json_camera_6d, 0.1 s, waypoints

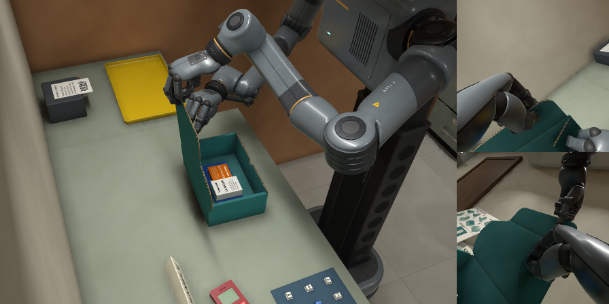R -89 -52 1213, -40 91 -13, -22 -24 -95, 0, tips 16 46 122, 24 52 124, 6 48 122, -14 43 56. L -116 -129 1105, -25 73 63, 91 -4 41, 0, tips 16 -40 122, 24 -52 125, 6 -53 123, -13 -42 57. Base. Camera 979, 5 -71 -70
{"right": {"position": [-0.089, -0.052, 1.213], "rotation": [0.889, 0.353, -0.291, -0.217, -0.236, -0.947], "gripper": 0.000, "thumb": [0.016, 0.046, 0.122], "index": [0.024, 0.052, 0.124], "middle": [0.006, 0.048, 0.122], "ring": [-0.014, 0.043, 0.056]}, "left": {"position": [-0.116, -0.129, 1.105], "rotation": [-0.326, -0.679, 0.658, 0.912, -0.042, 0.408], "gripper": 0.000, "thumb": [0.016, -0.040, 0.122], "index": [0.024, -0.052, 0.125], "middle": [0.006, -0.053, 0.123], "ring": [-0.013, -0.042, 0.057]}, "base": [0.000, 0.000, 0.000]}

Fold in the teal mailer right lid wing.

{"right": {"position": [-0.089, -0.051, 1.214], "rotation": [0.884, 0.360, -0.298, -0.222, -0.237, -0.946], "gripper": 0.000, "thumb": [0.023, 0.080, 0.101], "index": [0.022, 0.032, 0.114], "middle": [0.006, 0.033, 0.113], "ring": [-0.013, 0.042, 0.057]}, "left": {"position": [-0.116, -0.127, 1.107], "rotation": [-0.320, -0.677, 0.663, 0.915, -0.038, 0.402], "gripper": 0.000, "thumb": [0.023, -0.074, 0.102], "index": [0.022, -0.029, 0.113], "middle": [0.006, -0.036, 0.113], "ring": [-0.013, -0.042, 0.057]}, "base": [0.000, 0.000, -0.001]}
